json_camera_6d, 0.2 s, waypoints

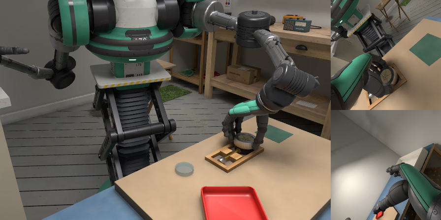R -363 -122 621, 92 6 -38, -37 35 -86, 96, tips 15 -12 123, 21 106 124, 4 106 125, -13 107 122, -28 104 102. L 212 77 731, -2 91 42, 52 37 -77, 50, tips 14 -15 124, 22 -81 125, 4 -80 125, -12 -75 122, -27 -77 109. Base. Camera 1248, 1 -91 -41
{"right": {"position": [-0.363, -0.122, 0.621], "rotation": [-0.074, -0.936, -0.344, -0.374, 0.346, -0.861], "gripper": 0.096, "thumb": [0.015, -0.012, 0.123], "index": [0.021, 0.106, 0.124], "middle": [0.004, 0.106, 0.125], "ring": [-0.013, 0.107, 0.122], "little": [-0.028, 0.104, 0.102]}, "left": {"position": [0.212, 0.077, 0.731], "rotation": [0.856, -0.201, 0.476, 0.516, 0.365, -0.775], "gripper": 0.050, "thumb": [0.014, -0.015, 0.124], "index": [0.022, -0.081, 0.125], "middle": [0.004, -0.080, 0.125], "ring": [-0.012, -0.075, 0.122], "little": [-0.027, -0.077, 0.109]}, "base": [0.000, 0.000, 0.000]}

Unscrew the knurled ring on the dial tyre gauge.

{"right": {"position": [-0.363, -0.123, 0.621], "rotation": [-0.074, -0.936, -0.344, -0.374, 0.345, -0.861], "gripper": 0.096, "thumb": [0.015, -0.012, 0.123], "index": [0.021, 0.106, 0.124], "middle": [0.004, 0.106, 0.125], "ring": [-0.013, 0.107, 0.122], "little": [-0.028, 0.104, 0.102]}, "left": {"position": [0.211, 0.077, 0.732], "rotation": [0.754, -0.260, 0.603, 0.657, 0.324, -0.681], "gripper": 0.035, "thumb": [0.017, -0.040, 0.119], "index": [0.021, -0.065, 0.123], "middle": [0.004, -0.072, 0.124], "ring": [-0.012, -0.075, 0.122], "little": [-0.027, -0.077, 0.109]}, "base": [0.000, 0.000, 0.000]}
